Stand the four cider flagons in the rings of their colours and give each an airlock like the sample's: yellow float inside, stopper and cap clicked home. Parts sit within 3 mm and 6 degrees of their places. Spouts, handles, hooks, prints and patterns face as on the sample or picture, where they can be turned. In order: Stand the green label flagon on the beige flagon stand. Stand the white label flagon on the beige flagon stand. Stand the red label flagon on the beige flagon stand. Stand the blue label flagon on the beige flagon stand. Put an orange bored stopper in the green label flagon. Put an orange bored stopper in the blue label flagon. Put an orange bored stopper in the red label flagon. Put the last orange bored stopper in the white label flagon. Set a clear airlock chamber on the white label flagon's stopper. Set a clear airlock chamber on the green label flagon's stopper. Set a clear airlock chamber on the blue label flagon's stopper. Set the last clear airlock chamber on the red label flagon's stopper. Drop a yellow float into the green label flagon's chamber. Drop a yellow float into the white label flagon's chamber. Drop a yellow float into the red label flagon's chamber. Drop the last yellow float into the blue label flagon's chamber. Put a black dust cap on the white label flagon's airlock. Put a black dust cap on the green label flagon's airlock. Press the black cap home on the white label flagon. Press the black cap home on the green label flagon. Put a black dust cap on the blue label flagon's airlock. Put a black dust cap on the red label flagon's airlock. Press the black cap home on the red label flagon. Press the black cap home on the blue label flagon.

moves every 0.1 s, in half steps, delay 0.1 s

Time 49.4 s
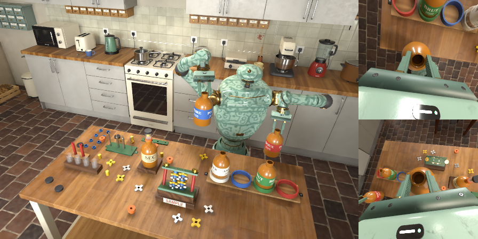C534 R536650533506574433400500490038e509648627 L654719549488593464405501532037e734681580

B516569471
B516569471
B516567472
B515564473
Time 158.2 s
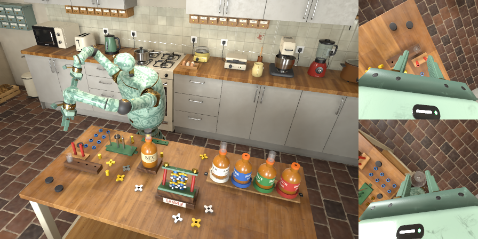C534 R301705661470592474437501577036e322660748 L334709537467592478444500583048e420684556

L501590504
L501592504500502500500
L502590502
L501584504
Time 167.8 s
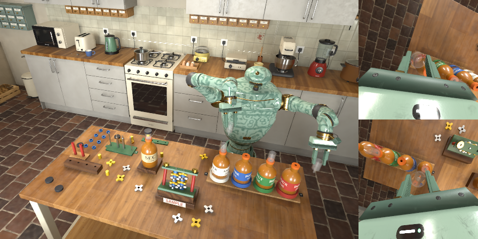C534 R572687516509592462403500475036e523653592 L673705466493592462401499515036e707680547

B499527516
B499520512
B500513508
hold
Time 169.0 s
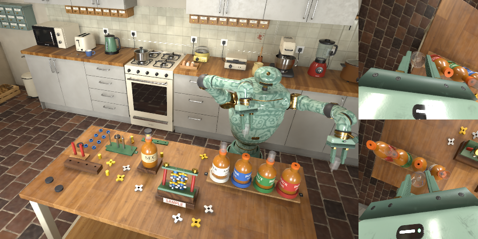C534 R593687513512592462405500470036e540653586 L697705469496592462400500509036e727680552

hold
R500516500 L493482505500502500500
R502538498 L484462512500504500500
R502558498500498500500 L464452527500506500500
R502570498500496498500 L443452542500508500500
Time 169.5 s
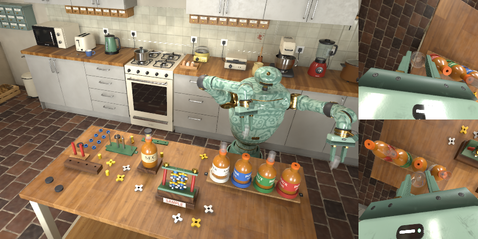C534 R594691512512592462405500470036e539654585 L696701470495592462401499511036e725677552

R500560498 L427464552500510500500
R500542498 L418482558500512500500
R502520500 L418498560500512500500
R502504502 L420512559502512500500
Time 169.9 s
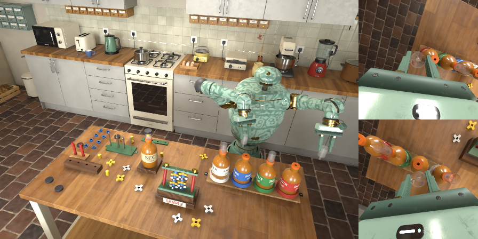C534 R594704511513592463405501468036e536659583 L680694480493592462402500518036e724673554

L427530554502512502500
L439544545500510502500
L461546529500508500500
L480538515
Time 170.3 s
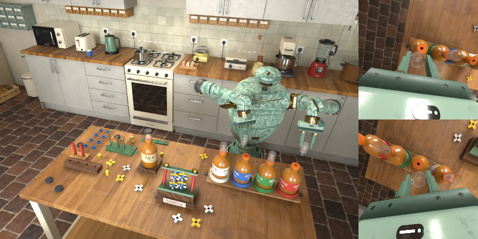C534 R594705512513592463405501468036e536659583 L664700491490592462404500526036e724675553

L493520507502502502500
hold
hold
hold
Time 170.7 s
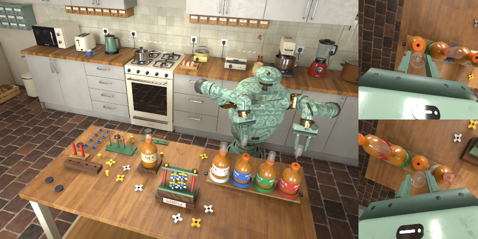C534 R594705511513592463405500468036e536659583 L662705493488592463404499528036e725678552

hold
R506502485 L494500487
R511504469 L490500472498500498500
R514508460 L488504462
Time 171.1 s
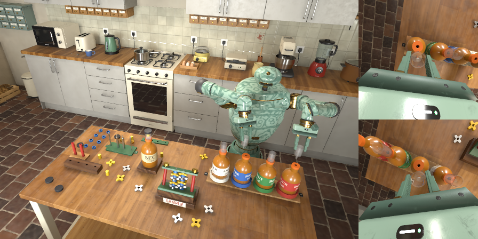C534 R595705509513592463405501468036e537659582 L661705491489592463404499528036e724678552

R514510458 L487508464
R511516469498498502500 L491514476
R506522485 L496520487
R503522496 L499522496
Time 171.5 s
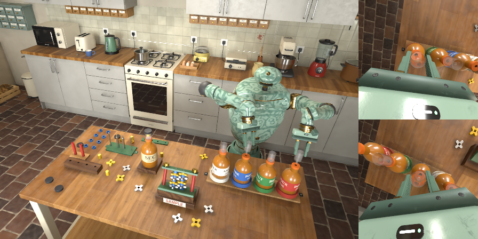C534 R598709501512592463405500468036e542660576 L659708484489592463404500528036e717679550

R500520502 L500518502
R499512504 L500510502
L500504502
hold
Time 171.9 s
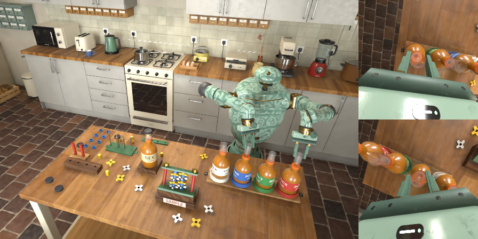C534 R598712501512592462405499468036e542661575 L659711484489592462404501528036e718681550

hold
R500516500 L500518502
R500530500 L500532502
R500542498 L498544500
R501544496504500499500 L496544497
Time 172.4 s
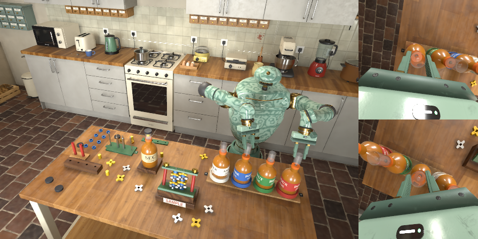C534 R598713501512591461405499468036e541662575 L659712484489591461404501528036e719683549

R501538496 L497540495
R503532496 L496534497
R503528496 L498530498
hold
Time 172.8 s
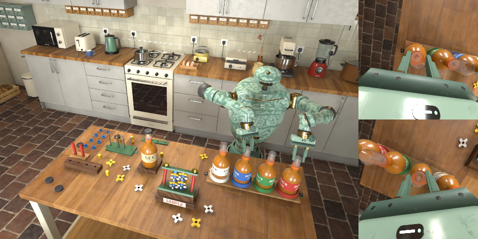C534 R598718501513591461405500468036e541663574 L659716484489592461404501528036e719685549

hold
R501520496 L496522497
R500514498 L498514500
R500506498e499506496 L498506500
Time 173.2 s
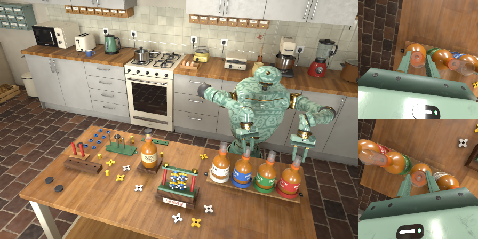C534 R598718501513591462405500468036e541664574 L659716484489592461404501528036e719685549

R502500500502500500517 L500500502502500500518e498506498
hold
L500498502
R500498502
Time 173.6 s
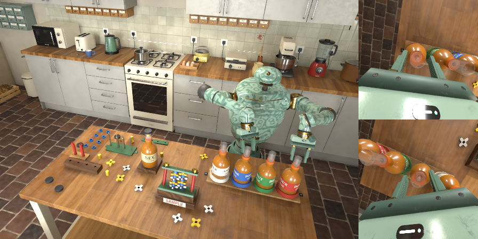C534 R598718501513592463405500468053e541664574 L659717484489592462404501528054e719686549

R500496502 L500496502
R500484502 L500484500
R500468500 L500466500
R500454502 L500450502
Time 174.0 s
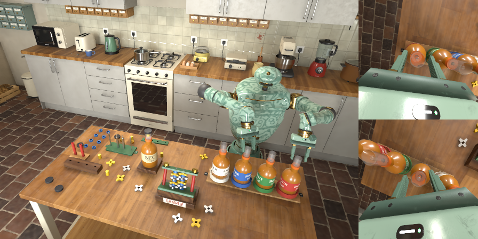C534 R598716501513592463405500468053e541663574 L659715484489592462404500528054e719685549

R497446504500502500484 L500446502500500500484
R492452511500504500500 L500452500
R487462522500506500500 L500462500
R479478533500512500500 L500478502
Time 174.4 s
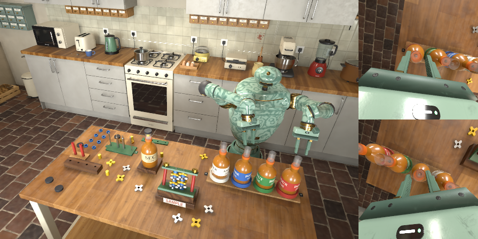C534 R597706502512592463405500469037e542659577 L659704484489592462404500528038e715678550

R473490546500516502500
R465498559500520502500
R457500570502522500500
R454500574502524500500e459508557
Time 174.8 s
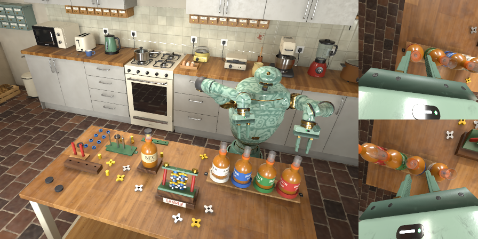C534 R591702512507592461402500480037e537657586 L659701484489592462404500528038e715676551

R457500570500524500500e464510553
R468502552502518500500
R478500535502512500500
R489500519
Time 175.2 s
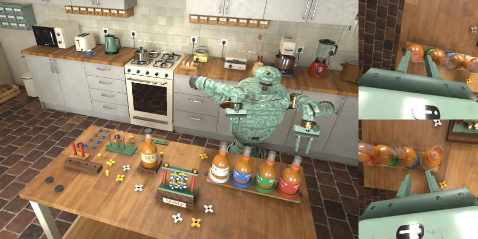C534 R581702527501592460400500498037e529658597 L659701484489592462404500528038e715677551

hold
hold
hold
hold
B499498501
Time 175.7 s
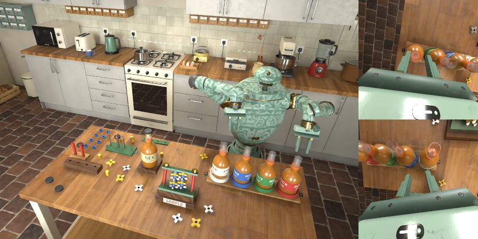C534 R581702528500592461400500499037e528659599 L659701484489592462404500528038e715677551

B498495501
B496492501
R498500502 B495490502
B494487503
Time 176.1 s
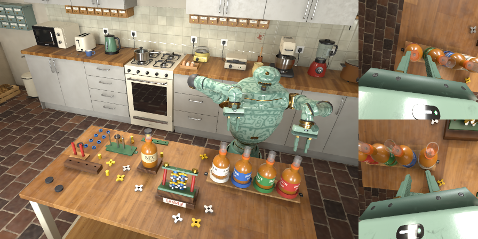C534 R578703529500592461400500498037e526659599 L657701485489592462404500528038e713677552

B493485504
B492482504
B491480504
B490478505
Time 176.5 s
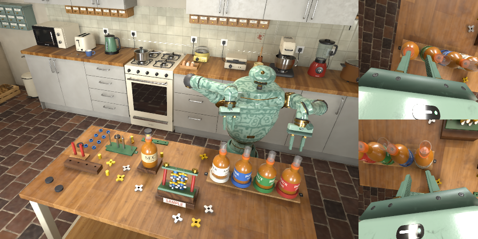C534 R573703531501592461400500497037e520659601 L652701488490592462404500527038e707677556

B489476506
B488474506
B487471506
B486469506
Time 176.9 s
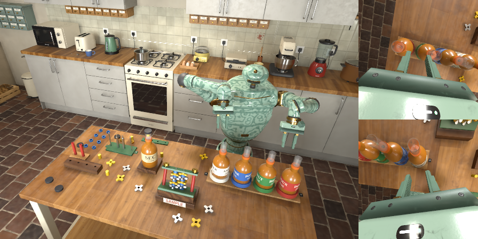C534 R564703535502592461400500496037e510659604 L643701493490592462403500525038e698677561

B485467507
B485466508
B484464508
B482461509
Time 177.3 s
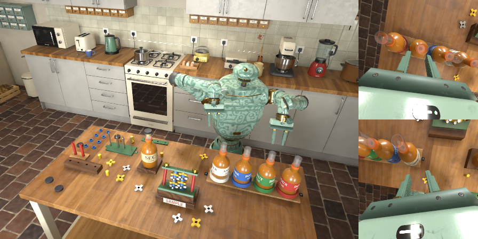C534 R551703540502592461400500493037e496659607 L632701500491592462403500523038e686677569

B482460509
B481459509
B481458509
B480456510
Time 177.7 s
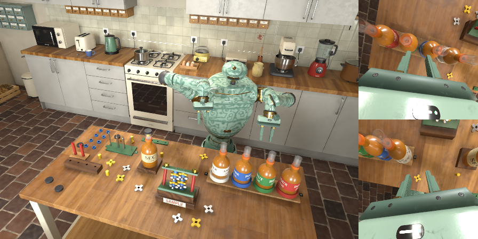C534 R538703544503592461400500491037e480659611 L619701507492592462402500521038e670677578

B480455510
B480454510
B479453510
B478452511
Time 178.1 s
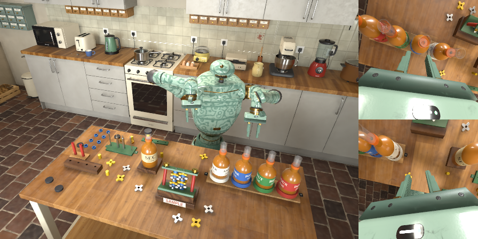C534 R519703550505592461401500487037e461659614 L602701515493592461402500517038e652677587

B478452511
B478452510
B478450511
B478451511
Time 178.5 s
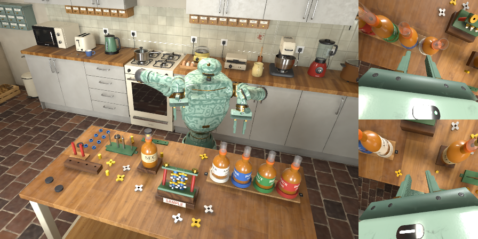C534 R503703555506592461401500484037e440659617 L587701522495592461401500514038e632677597

B478450511
B478451511
B478451511
B478451511
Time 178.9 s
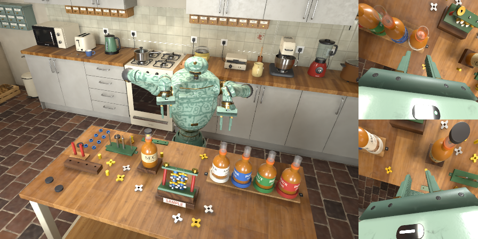C534 R481703560507592462402500481037e419659620 L566701531496592461401500511038e612677606

B478452510
B478452510
B479452511
B479454511
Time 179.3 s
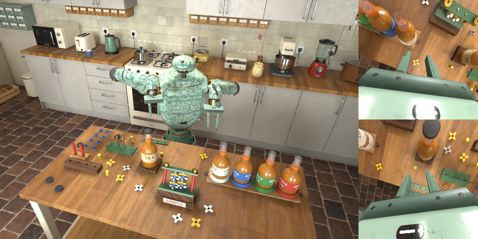C534 R463703564509592462403500477037e398659622 L548701538497592461400500507038e591677614

B480455510
B480455510
B480456509
B481458509
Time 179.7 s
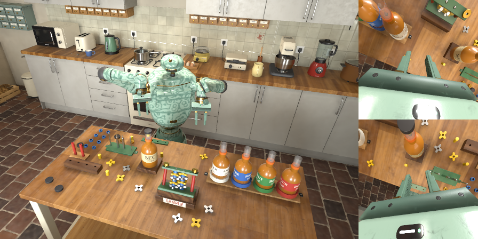C534 R445703567510592462403500474037e379659622 L532701543499592461400500504038e572677621

B482459509
B482461509
B483463508
B484464508
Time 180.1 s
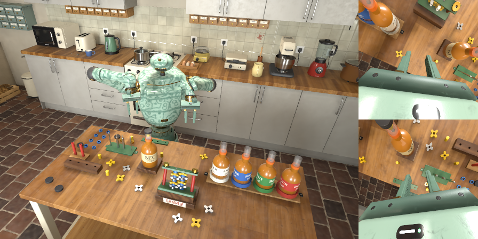C534 R431703569511592463404500472037e361659623 L518701547500592461400500502038e554677627

B485466508
B485468507
B486470506
B488473506
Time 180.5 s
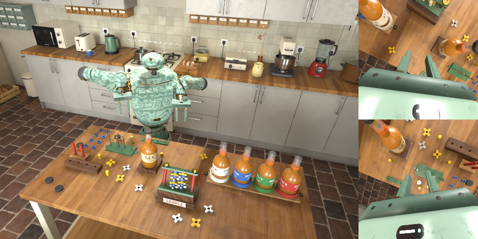C534 R416703571512592463405500470037e346659623 L504701552501592461400500499038e539677631

B489475506
B489476505
B490479505
B491481504
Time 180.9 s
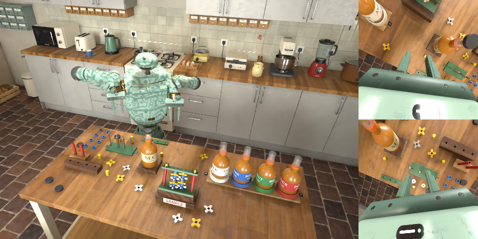C534 R408703572512592463405500468037e335659623 L495701554501592461400500498038e528677635

B493484503
B494486503
B495488503
B496491502
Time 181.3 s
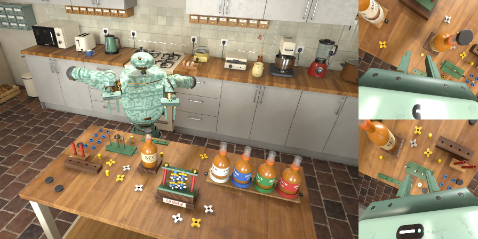C534 R400703572513592463406500467037e328659622 L488701555502592461400500496038e521677636

B497494501
B498497501
hold
hold
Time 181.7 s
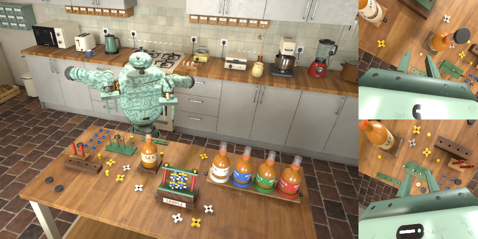C534 R398703572513592463406500467037e325659622 L486701556502592461400500496038e518677637

hold
hold
R496508497500506500500 L486510512500504500500
R493518495500514500500 L472524522500508500500
R487530490500520500500 L456538534500512500500
